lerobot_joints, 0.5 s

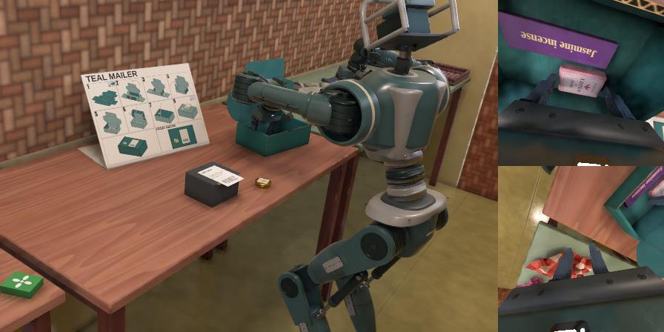R joints 86 67 -66 131 -88 99 -82, 370 -247 181, 22 3 -98, 55 82 15, 30. L joints 90 16 -102 86 -103 73 -106, 523 25 29, 25 0 -97, 0 100 0, 88. Torso joints 323. Base. Camera -705 1387 723, 62 -67 -41, -70 -71 10
{"right_j1.pos": 85.7, "right_j2.pos": 66.9, "right_j3.pos": -65.6, "right_j4.pos": 131.1, "right_j5.pos": -88.3, "right_j6.pos": 99.4, "right_j7.pos": -82.0, "right_grip.pos": 28, "left_j1.pos": 90.0, "left_j2.pos": 15.9, "left_j3.pos": -102.2, "left_j4.pos": 86.3, "left_j5.pos": -103.4, "left_j6.pos": 73.2, "left_j7.pos": -106.0, "left_grip.pos": 80, "t1.pos": 322.6, "forward.pos": 0.0, "left.pos": 0.0, "turn_left.pos": 0.0}

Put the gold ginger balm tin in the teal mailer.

{"right_j1.pos": 85.7, "right_j2.pos": 66.9, "right_j3.pos": -65.6, "right_j4.pos": 131.1, "right_j5.pos": -88.3, "right_j6.pos": 99.4, "right_j7.pos": -82.0, "right_grip.pos": 28, "left_j1.pos": 98.1, "left_j2.pos": 18.0, "left_j3.pos": -97.1, "left_j4.pos": 92.1, "left_j5.pos": -96.4, "left_j6.pos": 81.8, "left_j7.pos": -103.5, "left_grip.pos": 77, "t1.pos": 322.6, "forward.pos": -0.1, "left.pos": 0.2, "turn_left.pos": 0.0}
